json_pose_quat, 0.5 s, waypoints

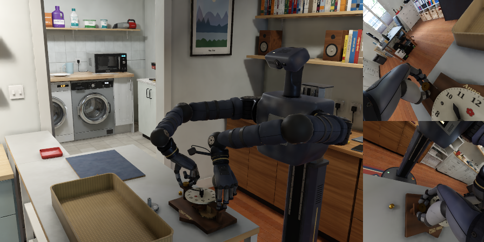R 516 -106 90, 0 0 -100, -87 49 0, 22, tips 15 27 124, 25 62 126, 6 66 125, -10 40 66, -22 39 60. L 513 101 90, 0 0 -100, -39 -92 0, 18, tips 14 -29 125, 24 -62 126, 7 -63 125, -10 -41 65, -22 -39 59. Base. Camera 1220 914 666, -54 -81 -25, -83 55 1
{"right": {"position": [0.516, -0.106, 0.090], "rotation": [0.001, 0.505, -0.863, 0.001], "gripper": 0.022, "thumb": [0.015, 0.027, 0.124], "index": [0.025, 0.062, 0.126], "middle": [0.006, 0.066, 0.125], "ring": [-0.010, 0.040, 0.066], "little": [-0.022, 0.039, 0.060]}, "left": {"position": [0.513, 0.101, 0.090], "rotation": [0.000, 0.980, -0.200, 0.001], "gripper": 0.018, "thumb": [0.014, -0.029, 0.125], "index": [0.024, -0.062, 0.126], "middle": [0.007, -0.063, 0.125], "ring": [-0.010, -0.041, 0.065], "little": [-0.022, -0.039, 0.059]}, "base": [0.000, 0.000, 0.000]}

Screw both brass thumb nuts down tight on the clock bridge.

{"right": {"position": [0.517, -0.107, 0.089], "rotation": [-0.003, 0.177, -0.984, 0.002], "gripper": 0.002, "thumb": [0.017, 0.045, 0.119], "index": [0.022, 0.054, 0.123], "middle": [0.006, 0.055, 0.121], "ring": [-0.010, 0.040, 0.061], "little": [-0.020, 0.039, 0.055]}, "left": {"position": [0.514, 0.101, 0.090], "rotation": [0.000, 0.851, -0.526, 0.000], "gripper": 0.003, "thumb": [0.016, -0.043, 0.120], "index": [0.023, -0.052, 0.123], "middle": [0.006, -0.058, 0.123], "ring": [-0.010, -0.041, 0.059], "little": [-0.020, -0.039, 0.055]}}
